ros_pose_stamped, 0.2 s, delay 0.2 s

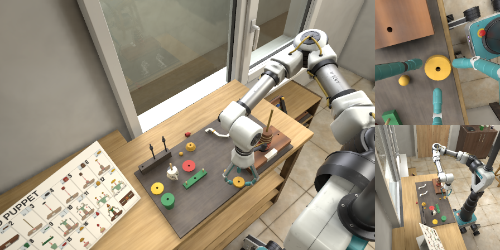R 324 -97 46, 0 0 -100, -65 76 0, 53, tips 0 -33 199, 29 17 200, -29 17 199. Base. Camera 67 329 950, 51 -40 -76, -68 -73 -7
pose: {position: {x: 0.3240, y: -0.0974, z: 0.0457}, orientation: {x: 0.344, y: -0.939, z: 0.001, w: 0.001}}
gripper: {position: 0.0534}
thumb: {thumb_x: 0.0000, thumb_y: -0.0330, thumb_z: 0.1991}
index: {index_x: 0.0286, index_y: 0.0168, index_z: 0.1996}
middle: {middle_x: -0.0286, middle_y: 0.0166, middle_z: 0.1992}
base: {forward: 0.0000, left: 0.0000, turn_left: 0.000}

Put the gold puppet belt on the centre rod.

pose: {position: {x: 0.3242, y: -0.0972, z: 0.0247}, orientation: {x: 0.344, y: -0.939, z: 0.001, w: 0.001}}
gripper: {position: 0.0533}
thumb: {thumb_x: 0.0000, thumb_y: -0.0331, thumb_z: 0.1991}
index: {index_x: 0.0280, index_y: 0.0166, index_z: 0.1995}
middle: {middle_x: -0.0281, middle_y: 0.0170, middle_z: 0.1992}
